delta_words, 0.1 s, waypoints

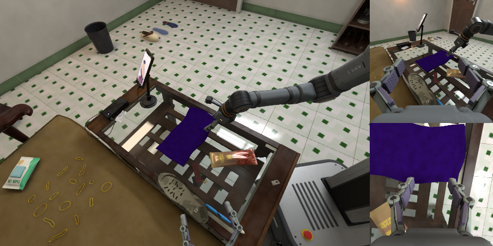R 84 700 480, -39 89 23, 50 -1 87, 72. L 22 516 79, -24 7 97, 97 -4 24, 106. Camera 773, -5 82 57, 100 6 0

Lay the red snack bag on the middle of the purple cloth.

R right 50 up 10 near 80 tipnear 1 ccw 18 tipright 1 open 18 L right 0 tipaway 0
